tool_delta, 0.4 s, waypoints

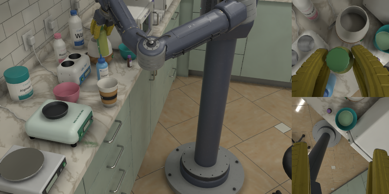R -63 504 1561, 0 100 0, -37 0 93, 110. L -224 638 1424, -31 86 41, 80 0 60, 44. Camera 852, -1 58 81, 100 1 0

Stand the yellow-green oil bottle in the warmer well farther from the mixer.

L533453490487536515491
